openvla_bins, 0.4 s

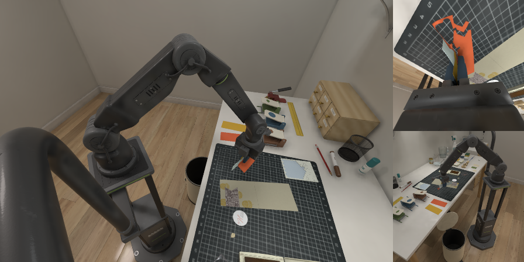R 202 111 690, 0 72 70, 72 49 -50, 3. Camera 1390, 0 -71 -70

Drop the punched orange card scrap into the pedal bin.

122 125 130 129 127 127 0
